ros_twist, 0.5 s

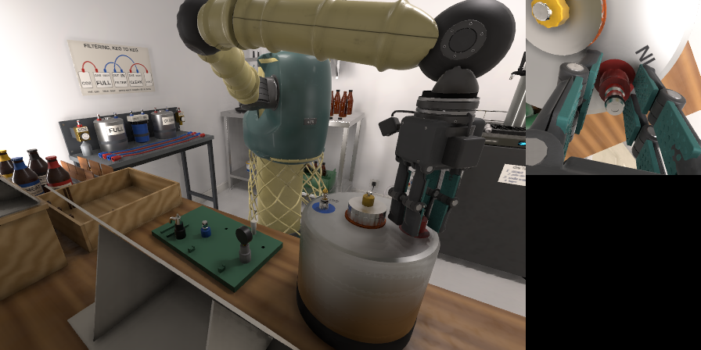R 911 -201 1022, 1 0 -100, 12 99 0, 32. Camera 1137 -520 1219, -88 28 -38, 31 95 -1

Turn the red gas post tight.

twist: {linear: {x: 0.001, y: 0.001, z: 0.000}, angular: {x: 0.00, y: 0.02, z: 0.01}}
gripper: {position: 0.013}
